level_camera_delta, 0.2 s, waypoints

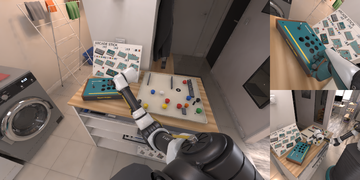R -86 535 556, 0 100 0, -47 0 88, 25, tips 14 27 124, 24 67 125, 6 67 125, -10 40 61, -21 39 55. Base. Head -38 42. Camera 611, 1 69 73, 100 -2 0

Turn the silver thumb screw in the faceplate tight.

R501500501499444500501t501499500i500501500m501501500r499500502l500500503 B500500500
